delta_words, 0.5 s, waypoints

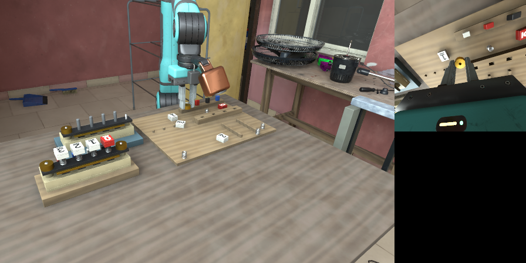R -16 342 828, 0 100 0, 87 0 49, 23. Camera 402, 2 47 88, 100 -5 0

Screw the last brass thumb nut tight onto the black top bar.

R left 69 up 51 near 55 ccw 57 close 2
